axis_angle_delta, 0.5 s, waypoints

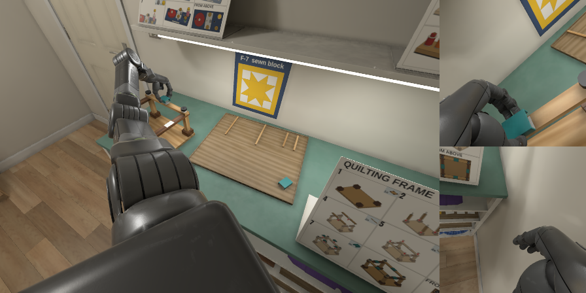R 277 -376 204, -25 4 -97, 95 -16 -26, 96, tips 15 -12 123, 21 106 124, 4 106 125, -13 107 122, -28 104 102. L 148 858 174, 1 0 -100, -91 -42 -1, 28, tips 15 -24 124, 24 -67 125, 6 -67 125, -10 -42 56, -22 -42 51. Base. Head 62 46. Camera 28 73 618, 32 61 -72, 88 -47 0

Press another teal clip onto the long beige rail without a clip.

right position: 0.0 0.0 0.0; rotation: 0.95 0.32 -0.07 0.1
left position: 0.1 0.0 -1.5; rotation: 0.26 0.58 0.77 0.7; gripper: 1.3; thumb: 0.1 -1.4 -0.4; index: -0.1 0.7 -0.2; middle: 0.0 0.7 -0.2; ring: 0.0 0.0 0.1; little: 0.0 0.0 0.0
